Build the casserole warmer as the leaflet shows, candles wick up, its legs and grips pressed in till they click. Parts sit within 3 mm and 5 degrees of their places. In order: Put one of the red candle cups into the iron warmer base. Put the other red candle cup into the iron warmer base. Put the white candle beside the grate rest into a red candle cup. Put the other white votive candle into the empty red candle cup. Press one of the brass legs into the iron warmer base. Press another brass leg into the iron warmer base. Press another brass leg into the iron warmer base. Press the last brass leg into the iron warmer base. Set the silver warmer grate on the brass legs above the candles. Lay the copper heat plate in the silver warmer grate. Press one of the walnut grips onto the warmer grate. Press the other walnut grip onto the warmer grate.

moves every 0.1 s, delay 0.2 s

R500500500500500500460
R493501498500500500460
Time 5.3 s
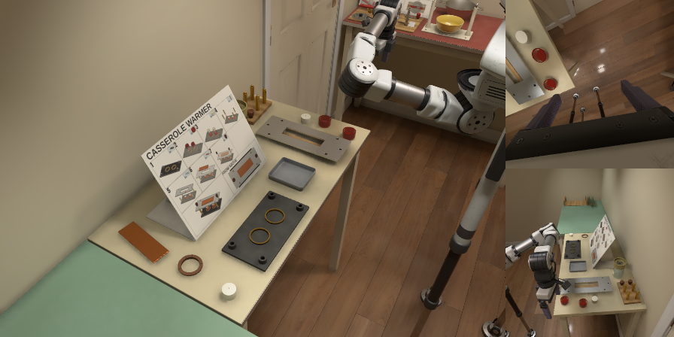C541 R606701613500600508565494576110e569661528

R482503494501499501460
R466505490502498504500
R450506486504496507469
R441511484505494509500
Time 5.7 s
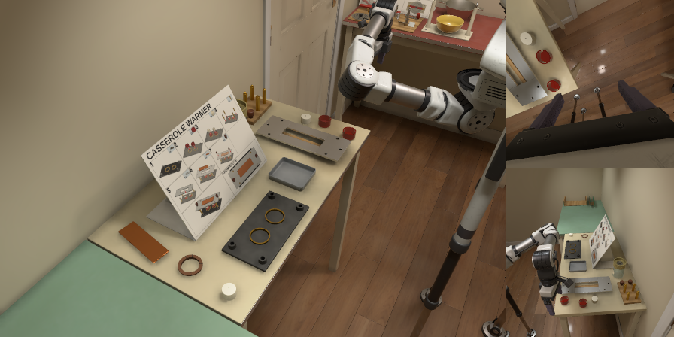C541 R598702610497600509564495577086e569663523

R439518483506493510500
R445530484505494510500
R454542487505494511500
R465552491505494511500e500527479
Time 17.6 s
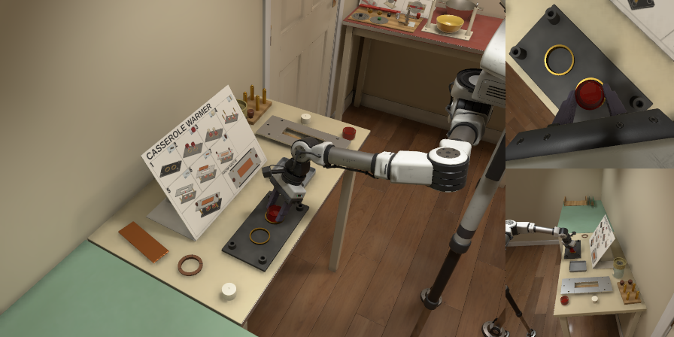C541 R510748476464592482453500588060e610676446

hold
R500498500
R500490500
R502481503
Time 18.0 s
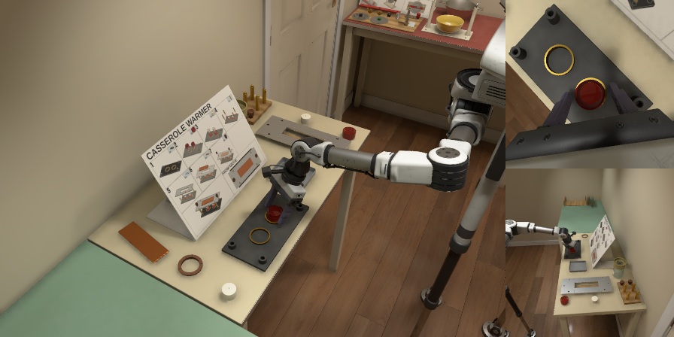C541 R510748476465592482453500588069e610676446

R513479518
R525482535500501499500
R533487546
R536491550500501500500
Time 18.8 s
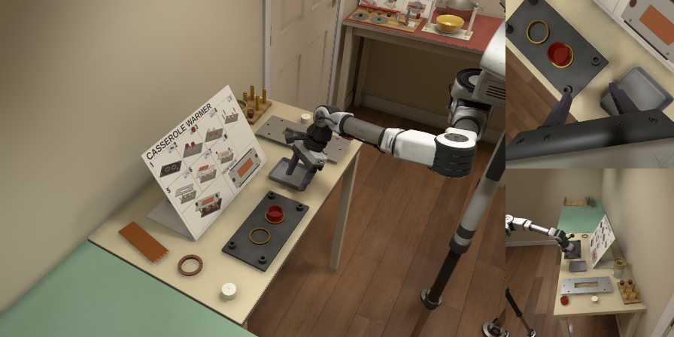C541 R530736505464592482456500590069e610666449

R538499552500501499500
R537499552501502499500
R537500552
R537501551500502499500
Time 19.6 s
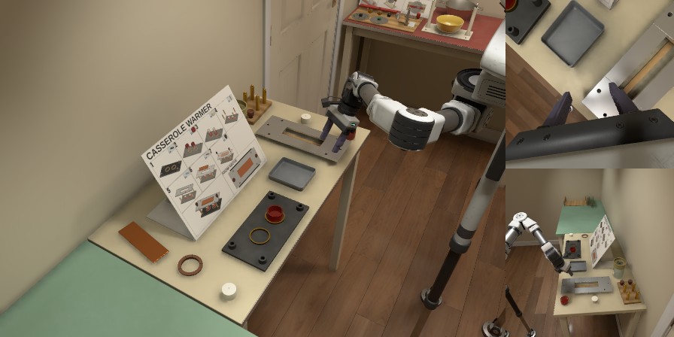C541 R562736550463592484460500592069e587661471

R536505550
R535507548500501500500
R529509539
R520510529
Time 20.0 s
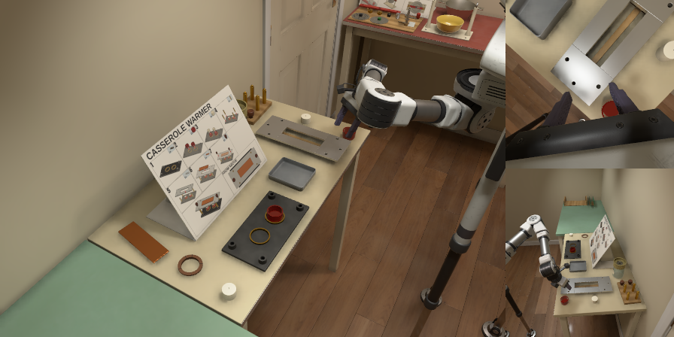C541 R577738571463592484462501593069e573662497

R510508515
R504505506
hold
hold
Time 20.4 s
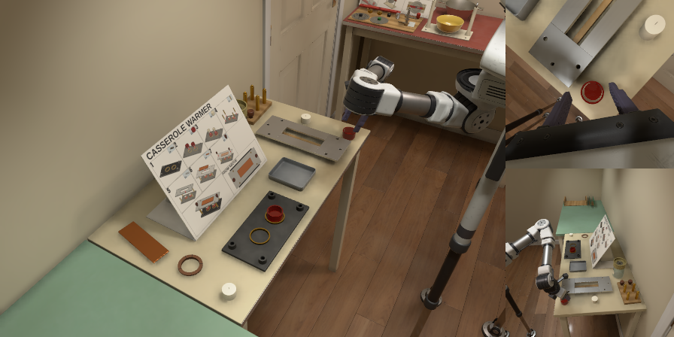C541 R582741579463592484462501593069e570664508

hold
R500507500501501499500
R499515501
R499518501
R500516501
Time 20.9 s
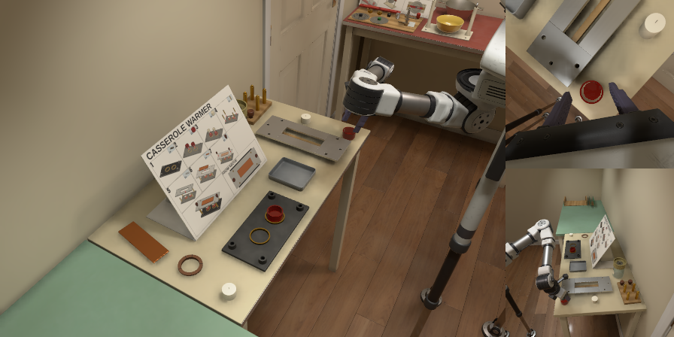C541 R582743579464592486463500593069e569666508

R500513500
R500510499
R500506500
R500502500
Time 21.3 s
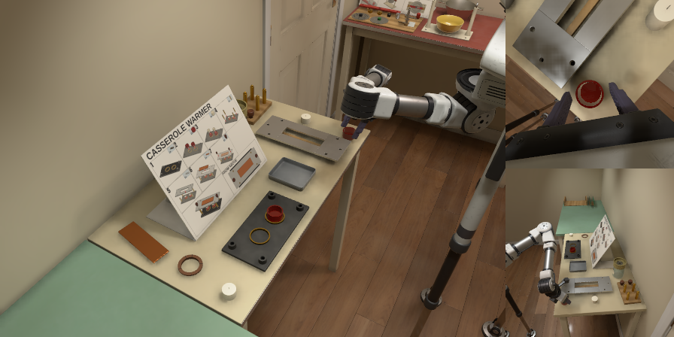C541 R582750580464592486463500593069e568669509

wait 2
R500500500500500500460
R500500500500500500460
R500500500500500500460
hold
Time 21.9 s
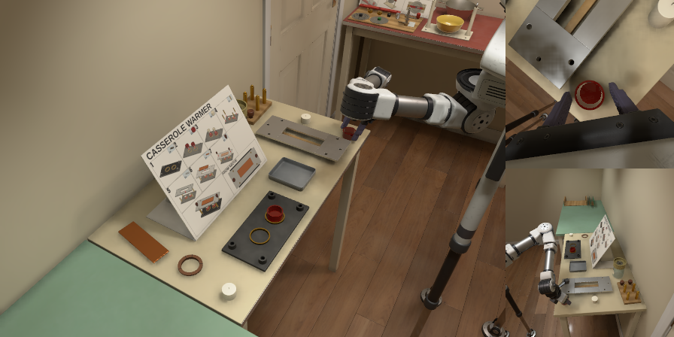C541 R582751580464592486463500593069e568669509

R500500500500500500460
R500500500500500500490
R499494498500500500490
R497484495500500500490
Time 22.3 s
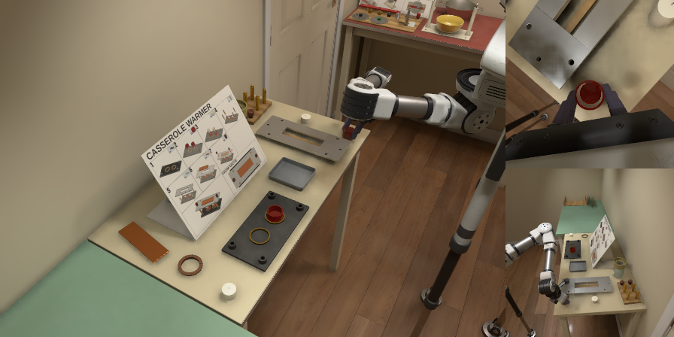C541 R582751580464592486463500593048e568669509

R488476483
R477473467
R468476454
R464481449
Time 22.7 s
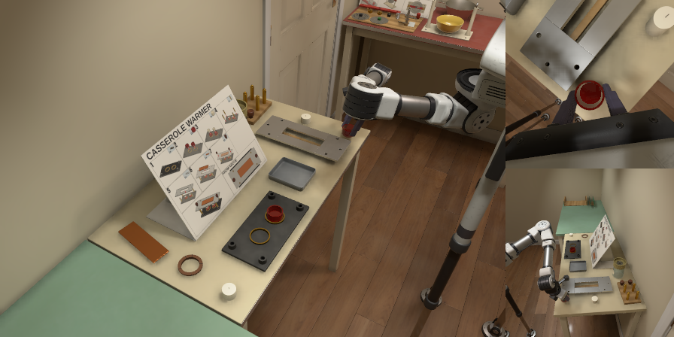C541 R577742572464592486463500593048e573663497

R463485447
R462487446
R462489445499499501500
R462491446
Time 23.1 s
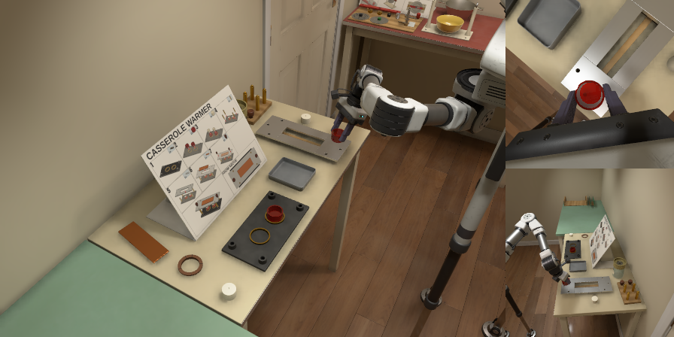C541 R564736552464592486463500593048e588660470

R462493446
R461494445
R461495445
R462497445
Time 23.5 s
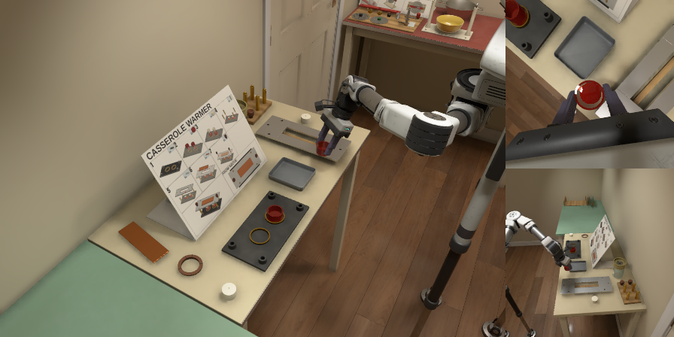C541 R547732529464592485462500593048e604661454

R462498445500499501500
R462498445
R461500445
R461502445
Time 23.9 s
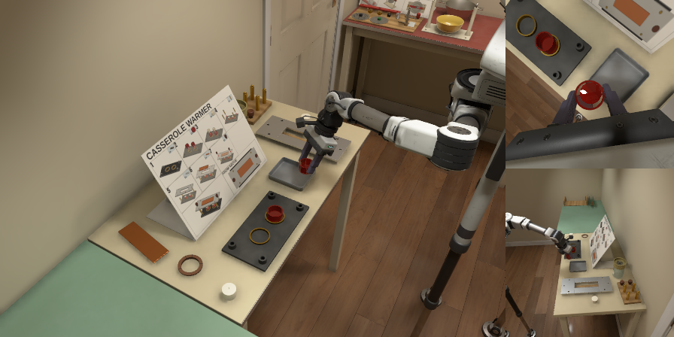C541 R529731502464592485462500592048e614664447

R462503446
R462505447500499501500
R462509447
R462514448
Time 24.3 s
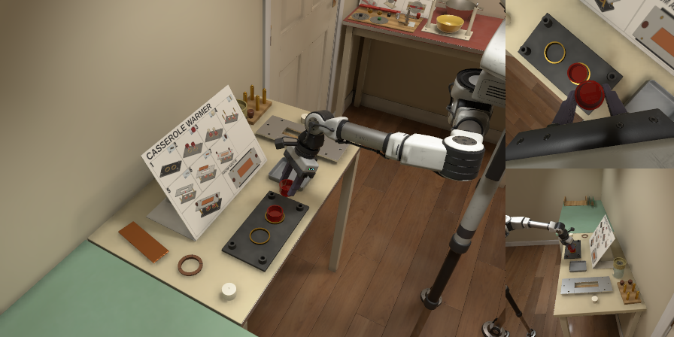C541 R515732481464592485462500592048e614669445

R467519455
R476523468
R486521481
R493512494
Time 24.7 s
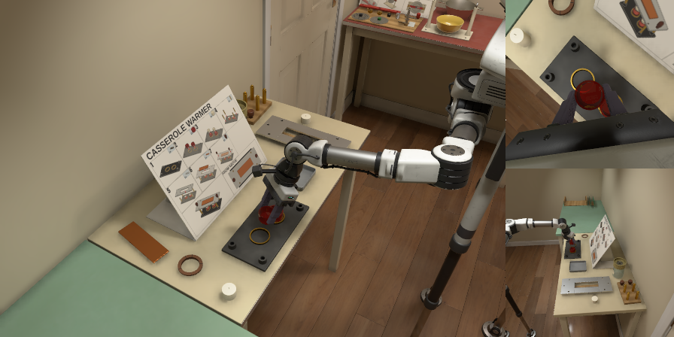C541 R501739460464592485461499592048e609677447

R498505501
hold
hold
R499500500
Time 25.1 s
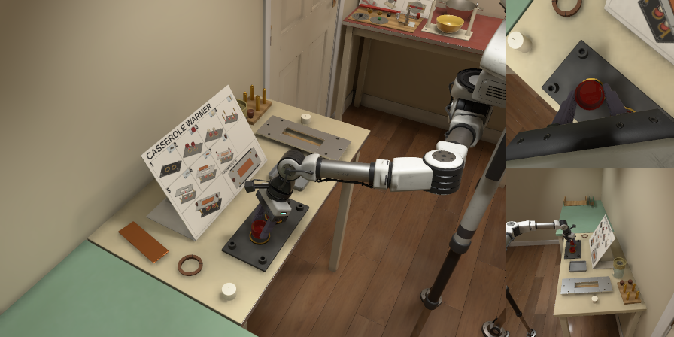C541 R499744457464592485461500592048e608679447

hold
hold
R500505500
R500510500
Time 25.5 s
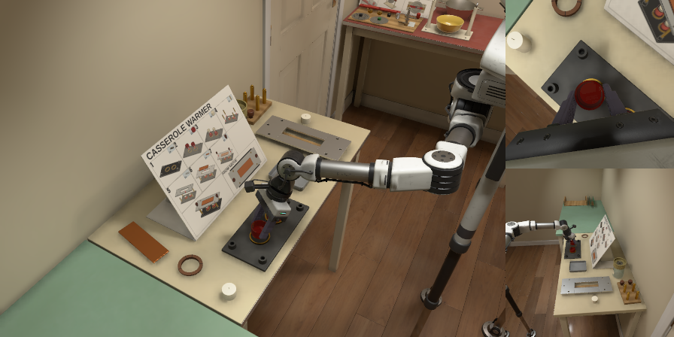C541 R498744457464592485461499592048e608680447

R500511500
R500509501
R500505501
R500502500
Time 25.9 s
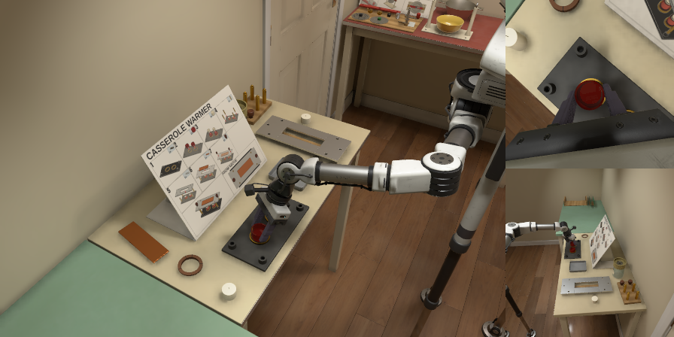C541 R498748457464592485461500592048e607682447

hold
hold
R500500500500500500512
hold
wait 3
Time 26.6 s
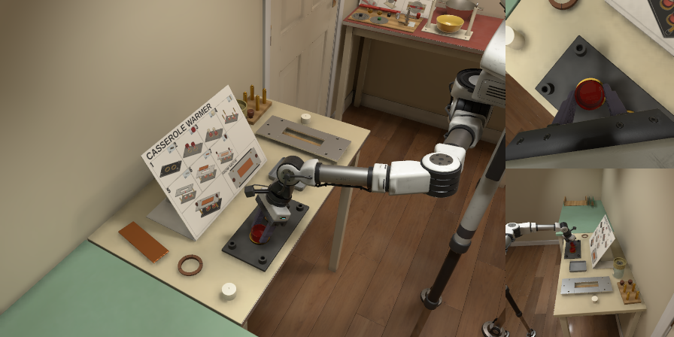C541 R498749457464592485461499592050e607682447

hold
R500494500
R500484500
R504477511500501500500
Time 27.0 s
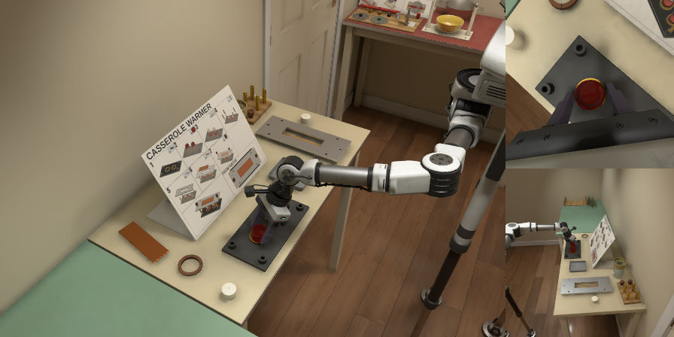C541 R498749457464592485461500592060e607681447

R511476532500503500500
R515480548500505500500
R518485557500508500500
R519490561500511500500
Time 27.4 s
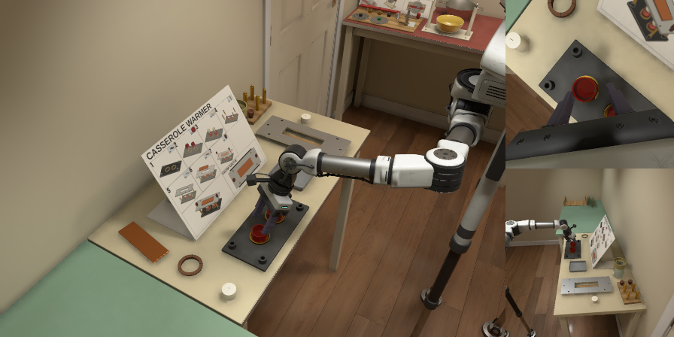C541 R501739465463592486464499593060e609675447

R519493561500512500500
R519494562500511500500
R519495562500511499500
R520497562500512499500
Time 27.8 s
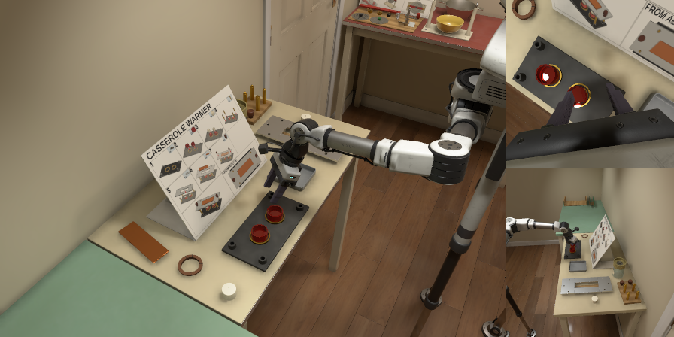C541 R509735491460591491478500598060e608671449

R520498562501512500500
R519498562501511500500
R519498561500511500500
R519499561500512500500
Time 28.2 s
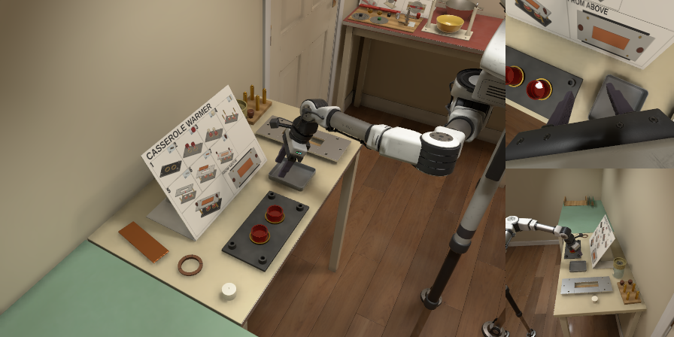C541 R517733517460591498495500600060e601668454

R520499561500512500500
R520500562500511500500
R519501562500511500500
R519502561501512500500
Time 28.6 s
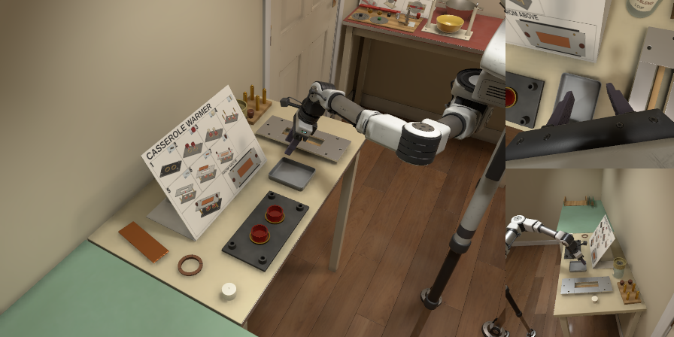C541 R525732544460591505512500599060e590667464

R520503561501512500500
R520504561501512500500
R519505561500511500500
R519506560500510500500
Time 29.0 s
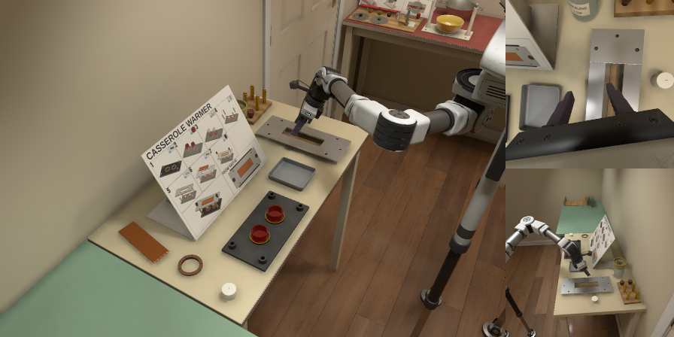C541 R534734574461591513531500595060e579668480

R519508560501509500500
R517511552501507500500
R513514539500504500500
R508512524
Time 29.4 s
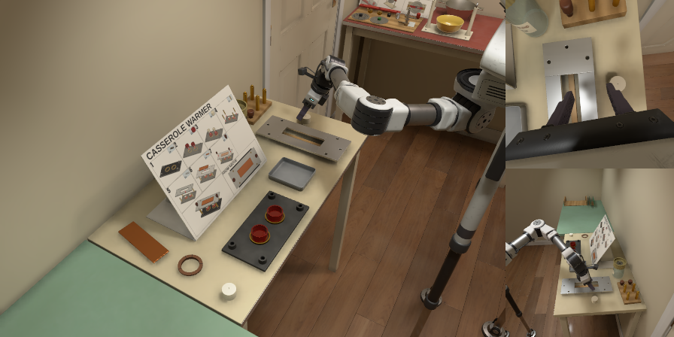C541 R541736596463591518542499591060e570670499

R504507510
R501503502
R500501500
hold
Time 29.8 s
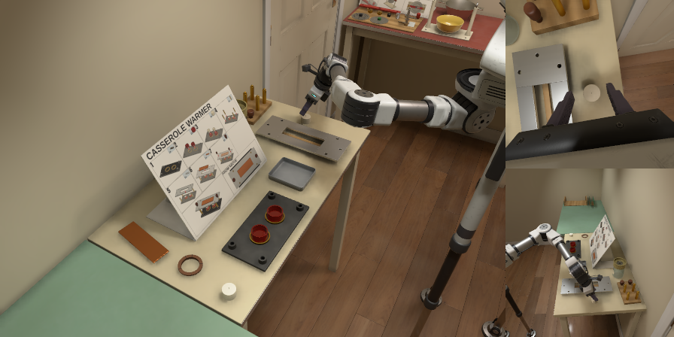C541 R544741605463591518544500590060e568672505

hold
hold
R499506500
R499511500
R500513500
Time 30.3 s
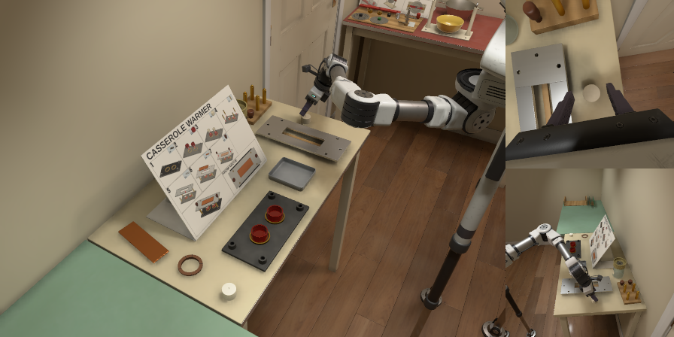C541 R544742605463591518544500590060e568673505

R500512500501500501500
R500511500
R500508500500500500500
R500505500
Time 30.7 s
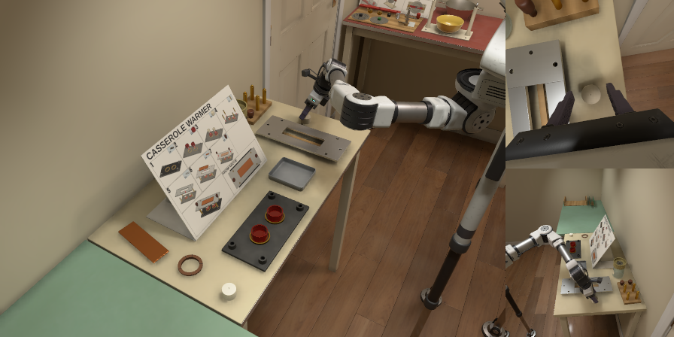C541 R543747605463591519544499590060e568676505

hold
hold
hold
R500499500500500500460
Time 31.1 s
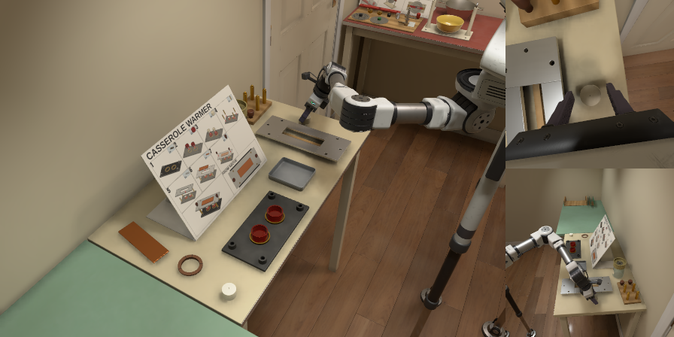C541 R544748605463591519544500590060e568676506

R500500500500500500460
R500500500500500500460
hold
R500500500500500500460
R500500500500500500460
R500500500500500500490
R500500500500500500490
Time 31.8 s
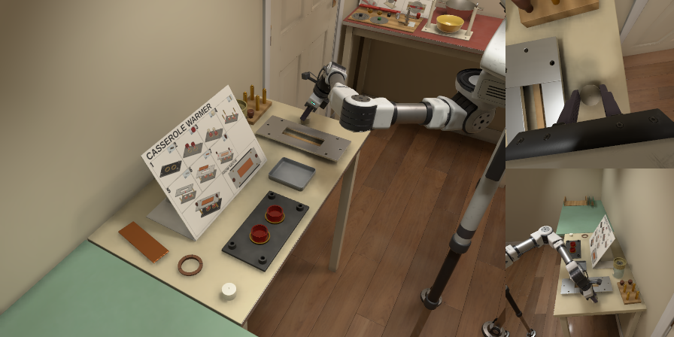C541 R544748605463591519544500590036e568676506

R500494498500500500490
R499484495
R495476483500499500500
R490473464500496500500
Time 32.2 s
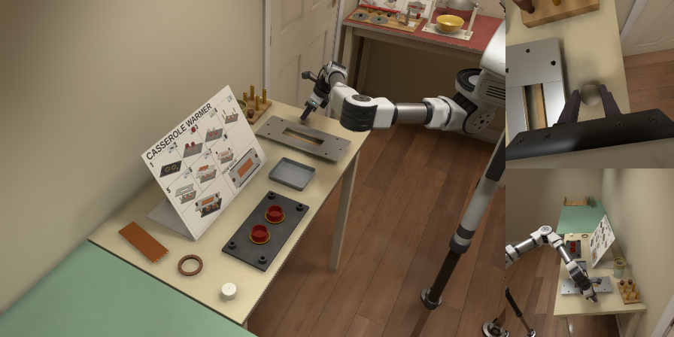C541 R543745604463591519544500590036e568675504

R486476449500494500500
R484481441500492500500
R483486438500491500500
R482490437499490500500
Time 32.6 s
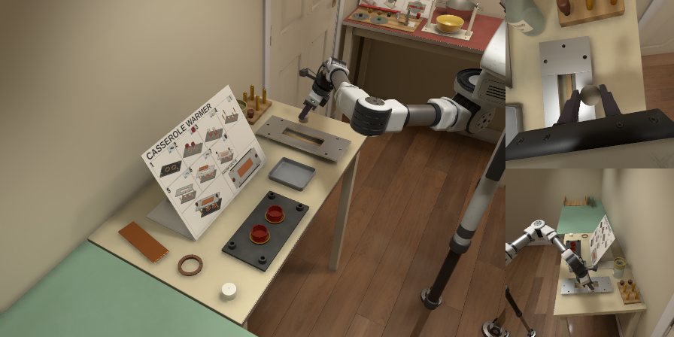C541 R537734581461591515535499594036e575669487

R482492437499490499500
R482494437499491500500
R482495437500491500500
R482496437500490500500
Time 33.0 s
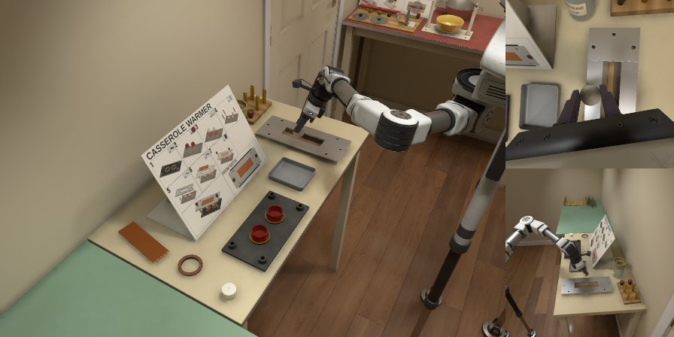C541 R530731554459591509522500598036e587667468

R482497437500490500500
R482498437500491500500
R482499437500491500500
R482500436500490500500
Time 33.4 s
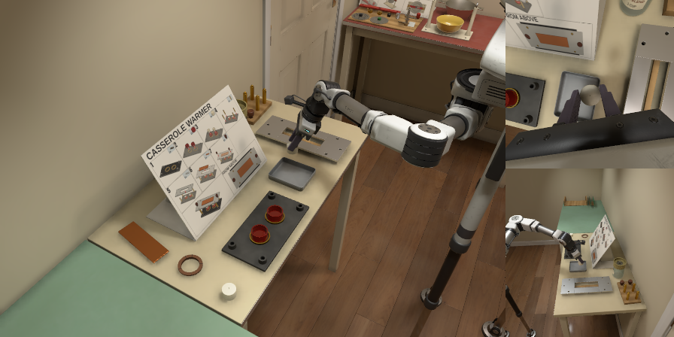C541 R523730527459591504508499600036e601667455

R483501436499490500500
R483502437499490500500
R483504437500491500500
R483506438500492501500
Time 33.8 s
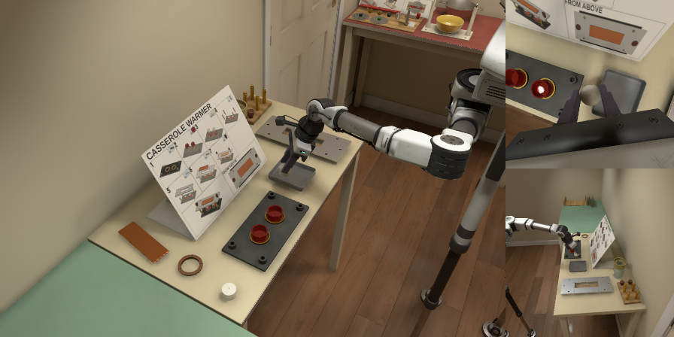C541 R516731499459591498494499600036e611669447

R484508445500494501500
R488510456
R492509471499498500500
R496505487
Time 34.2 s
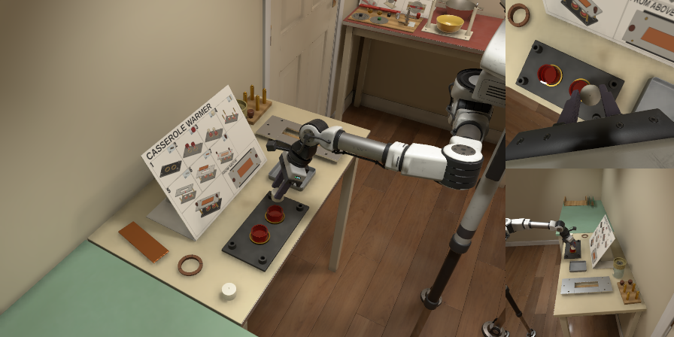C541 R510734479459591496487499599036e616674444

R499503497
hold
hold
hold
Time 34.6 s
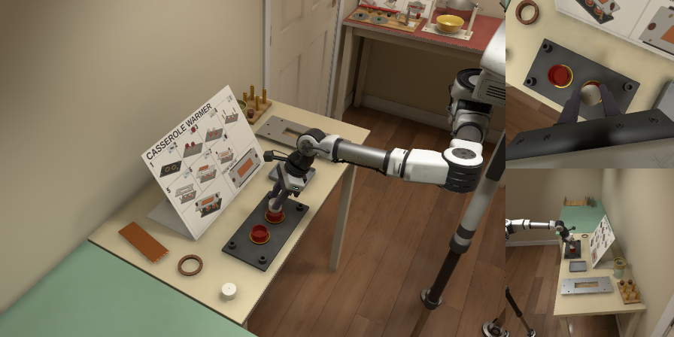C541 R510736476459591494486500599036e616674443

R500505501
R499510501501500500500
R499512501
R500511500
R500510500
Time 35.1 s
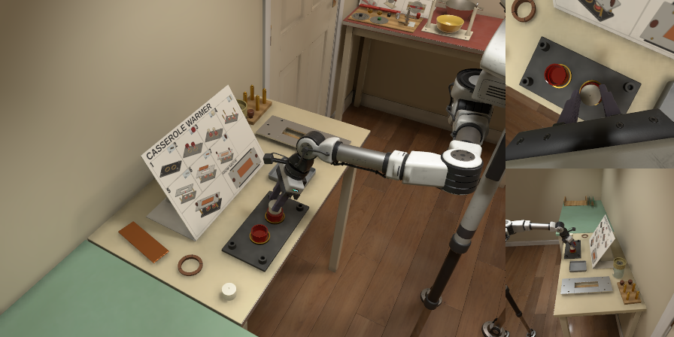C541 R509739476459591495486499599036e616676443

R500510500
hold
hold
hold
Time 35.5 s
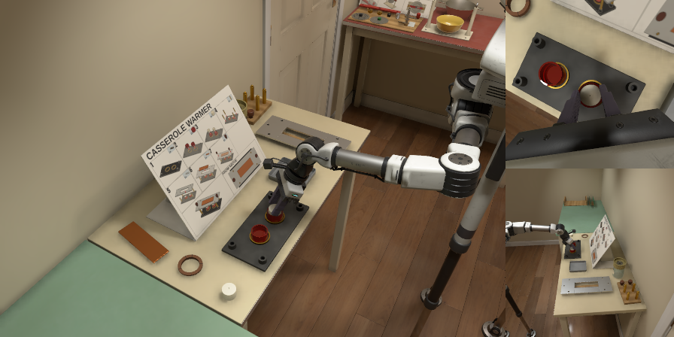C541 R509743476459591495486499599036e616678443

R500500500500500500522
hold
hold
hold
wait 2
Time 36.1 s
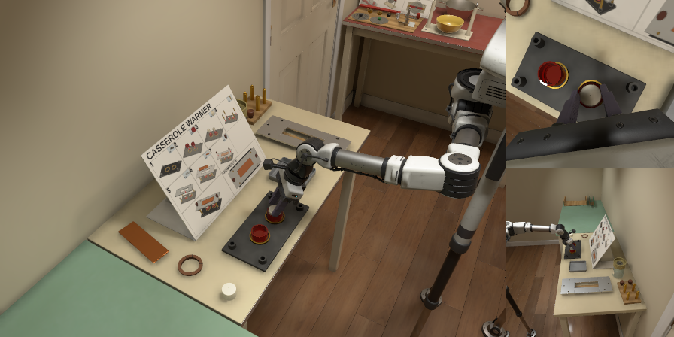C541 R509743476459591495486499599053e616678443

R500498500
R500490500
R497482501
R482479507500498500500
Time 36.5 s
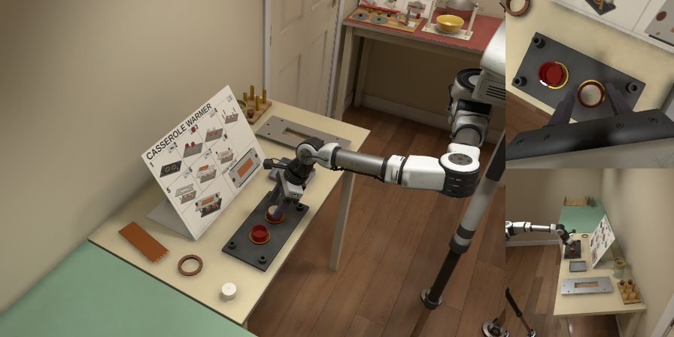C541 R509741476459591495486499599058e616677443

R465481513500497501500
R453488518499496501500
R450496519499496501500
R458503516499497500500
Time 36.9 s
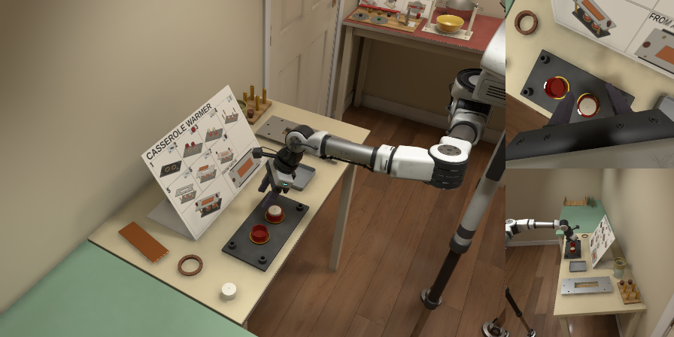C541 R494734482458591493481499598058e604675450

R471507511500498500500
R484506505500499501500
R494503501
R499502500
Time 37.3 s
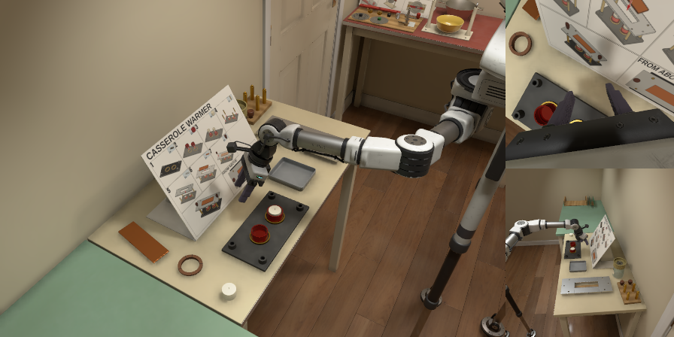C541 R483736486459591492479499598058e592677460

R500501500
hold
hold
B502500504
B506501515
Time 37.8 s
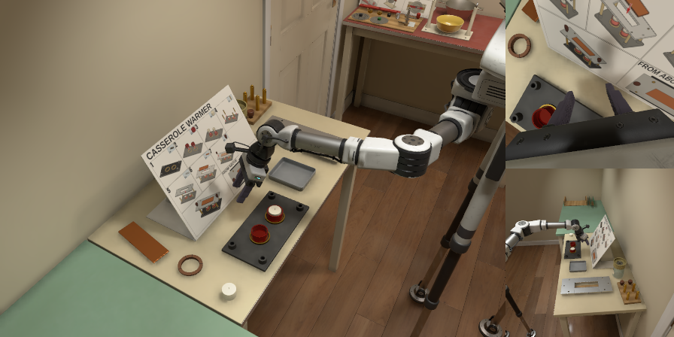C541 R483736486459591491479500598058e592677460

B512503532
B518506547
B523507558
B526508565
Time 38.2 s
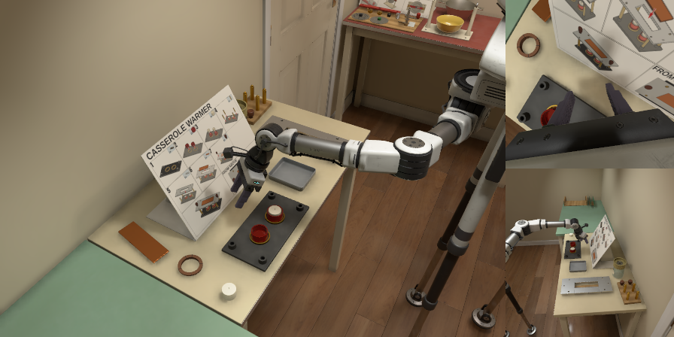C541 R480736473459590489473500596058e590677452

B526508567
B524507563
B521506554
B517504542
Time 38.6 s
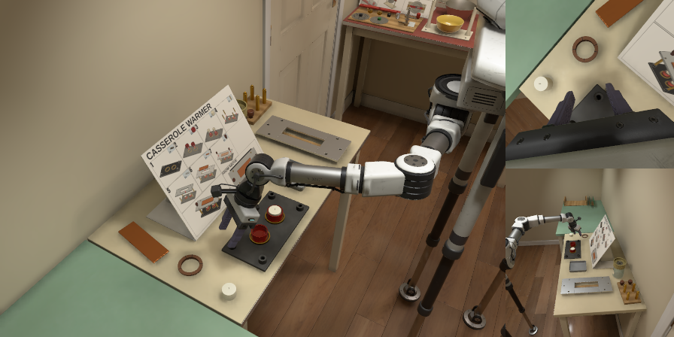C541 R476736433462591481455500589058e589677434

B511503527
hold
hold
hold
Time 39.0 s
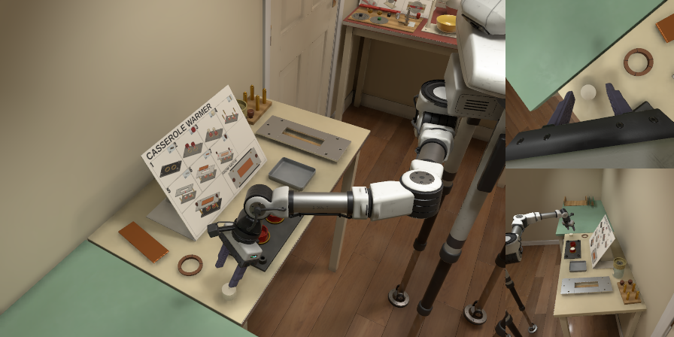C541 R478737411464591477445499584058e589678426

hold
hold
hold
hold
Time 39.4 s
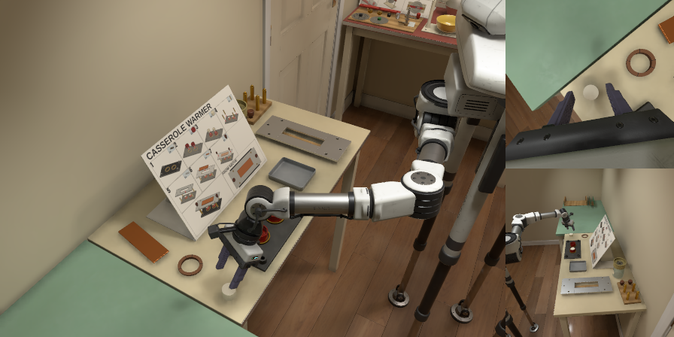C541 R478736411464591477446499584058e589677426

R500509498
R500519497
R500525498
R500523499
